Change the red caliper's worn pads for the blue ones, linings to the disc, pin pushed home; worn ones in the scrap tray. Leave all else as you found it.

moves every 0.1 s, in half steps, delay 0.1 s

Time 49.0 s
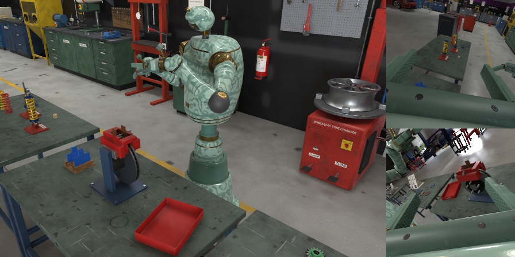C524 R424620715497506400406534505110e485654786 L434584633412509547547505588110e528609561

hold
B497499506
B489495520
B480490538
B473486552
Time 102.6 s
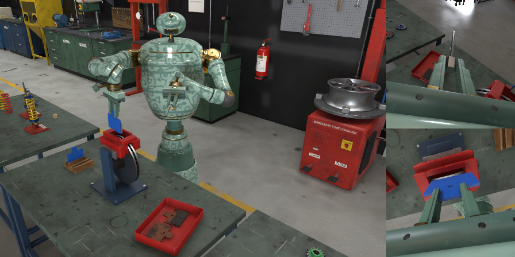C524 R407638592488599501427490568032e373592652 L475626592489532406401500512018e547637653

R500520490
R501516496
R503512497
R504512495498500499500
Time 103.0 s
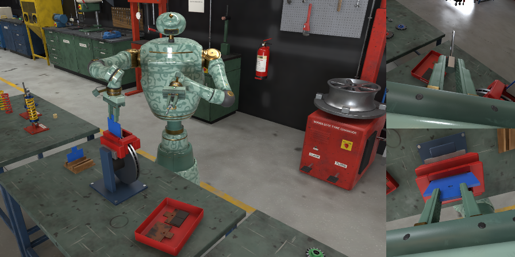C524 R407643590488599501427490567032e375594651 L475626592489533406401500512018e547637653

R497516497494500495500
R490518502492500491500
R491522505492500491500
R493530505494500495500
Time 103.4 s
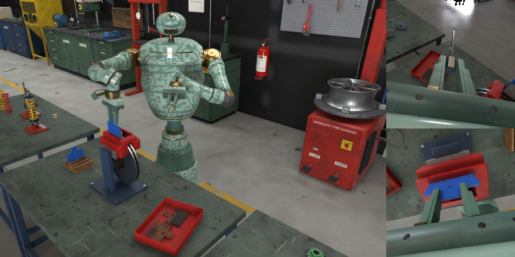C524 R406647589493600497426497568032e372598652 L475626592489533406401500512018e547637653

R497540503
R500544503
R500540503
R500530503
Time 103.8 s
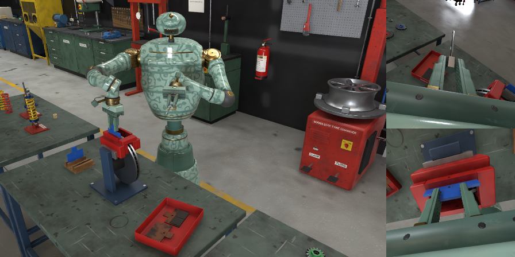C524 R406656590495600495426499568032e370604654 L475626592489533406401500512018e547637653

R500518503
R500510503
R499504502
hold
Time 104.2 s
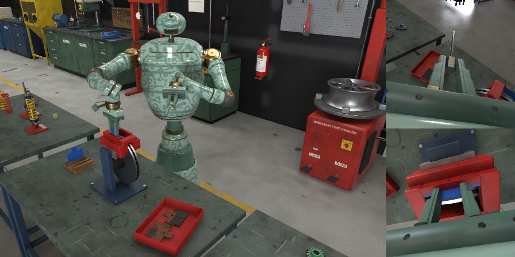C524 R406661590495600495426500568032e370607654 L475626592489533406401500512018e547637653

hold
hold
R500496500500500500500
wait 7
R499498502500500500518
hold
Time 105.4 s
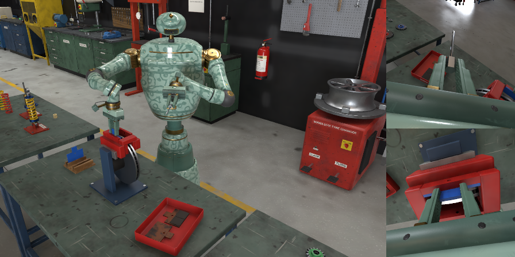C524 R406661590495600495427500568032e370607654 L475626592489533406401500512018e547637653

hold
R502500501
R502496501
R502474501
R500452503500500500503
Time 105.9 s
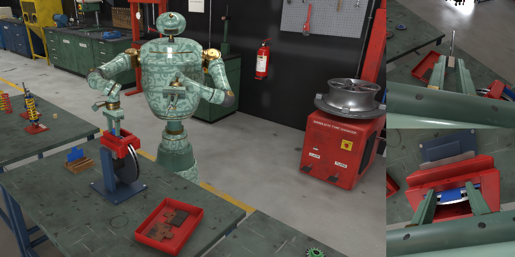C524 R406660590495600495427500568050e370607654 L475626592489533406401500512018e547637653

R495434506500506503500
R484428513501514506506
R460436527503528513500
R434456539506538521505
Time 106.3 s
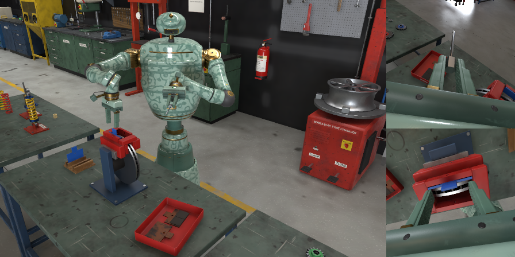C524 R404648591492600495430498571059e368599654 L475626592489532406401500512018e547637653

R417484551508538522500e461462528
R408508558511534522505e455480533
R403526560510528519500e453494539
R406538560510524516504e452498543
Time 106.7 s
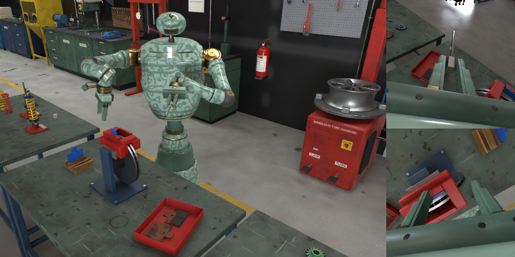C524 R387643601477597504453486587069e360592660 L475626592489532406401500512018e547637653

R412546559510522510500e454506543
R418556559509520508504
R423560556506520505500
R429566555505522504504
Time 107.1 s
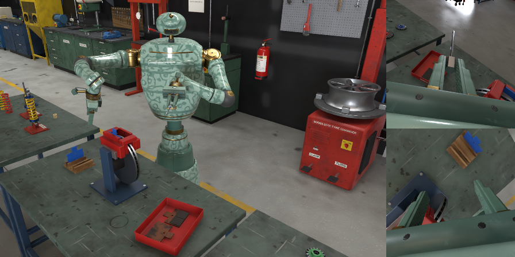C524 R367653614470594515470476592077e350594670 L475626592489532406401500512018e547637653

R433570553502526504500
R435574553498532506504
R438578553495540509500
R442580551493546512500
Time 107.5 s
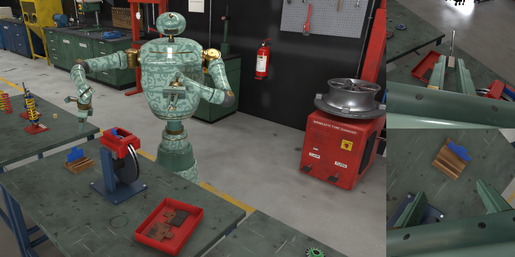C524 R352669625471593522490474596085e342602680 L475626592489533406401500512018e547637653

R446582549492552516500
R451582547491554521500
R453578544489554522500
R459568537488548524500
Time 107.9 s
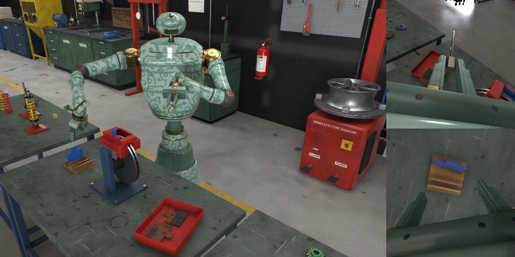C524 R340687636469591528530481594085e340610686 L475626592489533406401500512018e547637653

R469554529488538524500
R478542523491530521500
R483530517493522515500
R488520511497514510500
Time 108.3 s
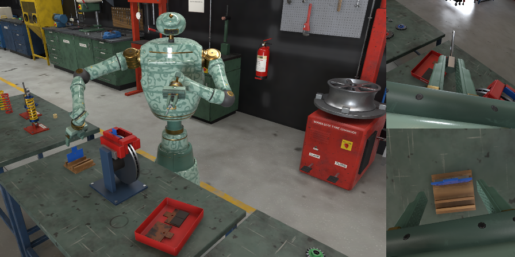C524 R333700643463588531559496581085e340616688 L475626592489533406401500512018e547637653

R495510506
hold
hold
R496514505500498500486
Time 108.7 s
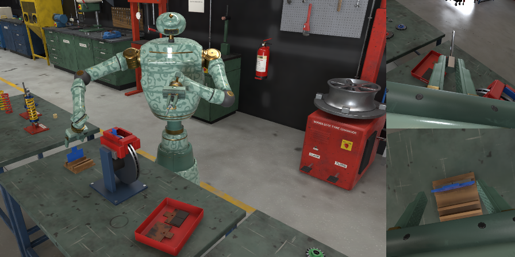C524 R331703644461586532564500577085e341618688 L475626592489533406401500512018e547637653

R491530508500498500471
R488538508
R488538508498500499490
R491532508
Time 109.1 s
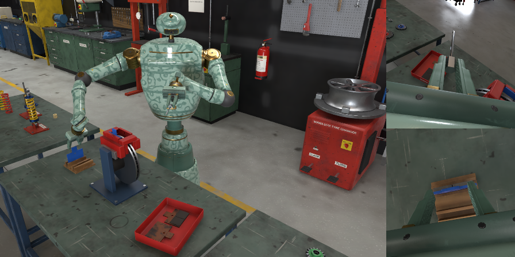C524 R329709646461586532563500577056e342621688 L475626592489533406401500512018e547637653

R494524508
R496514505
hold
hold
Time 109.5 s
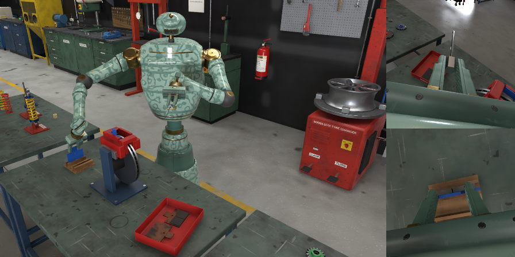C524 R328714647462587532564500577046e343623688 L475626592489533406401500512018e547637653

R500498500500498500460
R500498500500498500460
R500498500500500500469
hold
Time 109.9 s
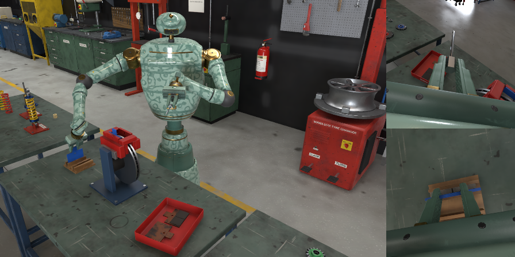C524 R328714647461587531563500578032e343623688 L475626592489532406401500512018e547637653

hold
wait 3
R502474501
R502448501
R504428501500504500500
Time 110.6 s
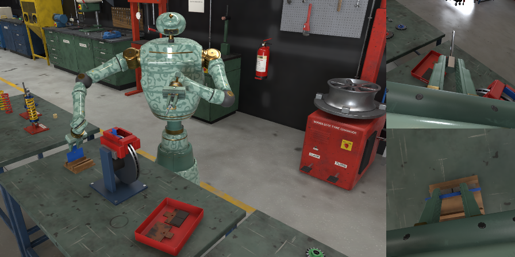C524 R328711647462587531563500578032e342622689 L475626592489533406401500512018e547637653

R511416499498508499500
R528406492499512494500
R544402484501518493500
R558408478501518493500
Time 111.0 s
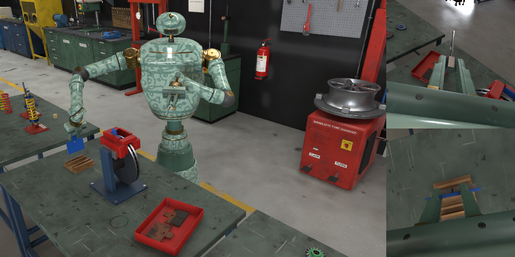C524 R332693646466588534568498573032e338614692 L475626592489532406401500512018e547637653

R566416474498514493500
R572418469498508493500
R576418467499502492500
R576420464496496492500e514468465
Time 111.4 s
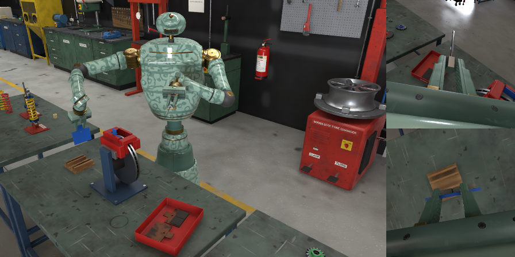C524 R346675640474590536574495567032e338608688 L475626592489532406401500512018e547637653

R572426466496490492500e516458462
R572426466497482495500e519458461
R575424466495476496500e523454459
R576422464494468495500e527450458
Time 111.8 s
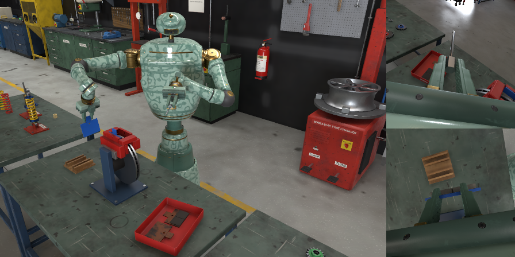C524 R362659632475592531566493574032e342600681 L475626592489533406401500512018e547637653

R577422460493460496500e532444459
R577426460493452499500e536446460
R576428459492446501500e539448462
R573438459492442504500
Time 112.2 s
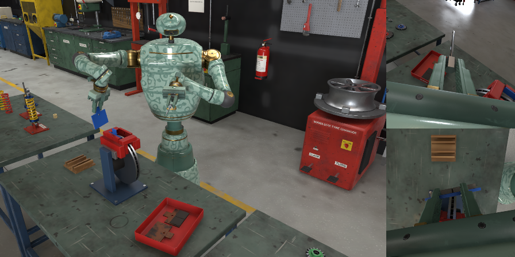C524 R378643623469593517539496592032e348588672 L475626592489533406401500512018e546637652

R570448459493438505500
R566464461496436505500
R562476460499436507500
R560486459501436508500
